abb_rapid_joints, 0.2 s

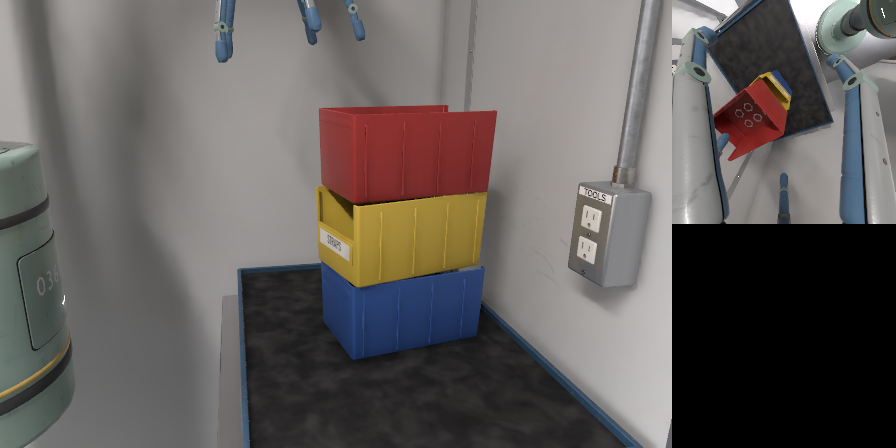R joints -2 4 -8 20 15 27 -94, 458 89 1426, 16 0 -99, -16 99 -2, 182, tips 0 -129 176, 95 -31 192, 68 93 185, -68 93 185, -95 -31 192. Torso joints 413. Camera 379 -671 1390, 18 94 -28, 98 -19 0
MoveAbsJ [-2.2,3.6,-8.0,19.7,15.2,26.9,-94.2], vmax, fine, tool0;
g_MoveTo 182.3;
Set_thumb [0.0,-128.8,176.2];
Set_index [95.2,-30.9,191.5];
Set_middle [67.6,93.0,185.4];
Set_ring [-67.8,93.3,185.1];
Set_little [-95.1,-30.9,191.5];
Set_torso [412.6];

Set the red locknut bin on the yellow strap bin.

Stop;
